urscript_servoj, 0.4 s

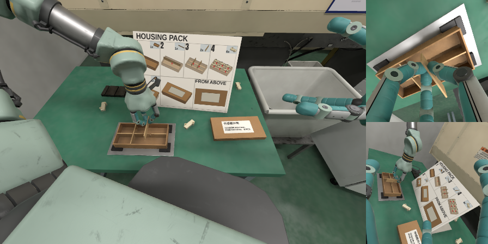R joints 42 41 2 136 -92 77 -112, 360 -115 347, 19 98 -7, 98 -20 -5, 142, tips 0 -82 147, 71 41 147, -71 41 147. L joints -43 137 30 135 -94 61 -20, 350 255 81, -2 0 -100, 30 -95 -1, 0, tips 0 9 147, 6 -5 146, -6 -5 146. Torso joints 327. Base. Head 19 53. Camera 95 24 503, 56 20 -81, 33 -94 0
servoj([0.7349, 0.7211, 0.0369, 2.3805, -1.6120, 1.3518, -1.9585]) # right
rq_move(0) # right
set_thumb([0.000, -0.082, 0.147]) # right
set_index([0.071, 0.041, 0.147]) # right
set_middle([-0.071, 0.041, 0.147]) # right
servoj([-0.7497, 2.3909, 0.5242, 2.3485, -1.6486, 1.0643, -0.3451]) # left
rq_move(254) # left
set_thumb([0.000, 0.009, 0.147]) # left
set_index([0.006, -0.005, 0.146]) # left
set_middle([-0.006, -0.005, 0.146]) # left
set_torso([0.327])
set_base([0.000, 0.000, 0.0000])
set_head([0.3353, 0.9332])

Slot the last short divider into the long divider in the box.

servoj([0.7318, 0.7209, 0.0384, 2.3815, -1.6112, 1.3512, -1.9600]) # right
servoj([-0.8010, 2.4033, 0.5414, 2.3266, -1.6138, 1.0542, -0.3600]) # left
rq_move(255) # left
set_thumb([0.000, -0.002, 0.141]) # left
set_index([-0.007, 0.003, 0.138]) # left
set_middle([0.007, 0.003, 0.138]) # left
set_base([0.000, 0.000, -0.0001])
